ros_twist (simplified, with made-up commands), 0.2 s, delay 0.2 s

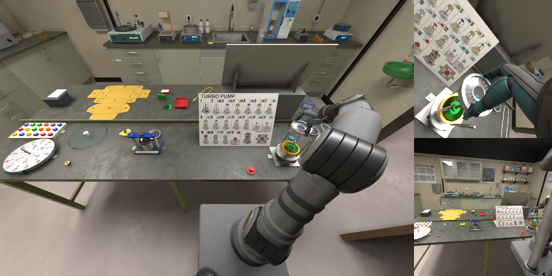R 462 -270 240, 1 1 -100, 100 4 1, 81, tips 12 -9 104, 18 85 105, 3 84 106. Base. Head 0 50. Camera 16 158 688, 64 0 -77, 0 -100 0

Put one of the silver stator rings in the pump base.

twist: {linear: {x: -0.002, y: -0.002, z: -0.009}, angular: {x: 0.00, y: 0.00, z: 0.00}}
gripper: {position: 0.067}
thumb: {thumb_x: 0.000, thumb_y: 0.000, thumb_z: 0.000}
index: {index_x: 0.000, index_y: 0.000, index_z: 0.000}
middle: {middle_x: 0.000, middle_y: 0.000, middle_z: 0.000}
cmd_vel: {linear: {x: 0.000, y: 0.000}, angular: {z: 0.00}}
head: {pan: 0.00, tilt: 0.00}
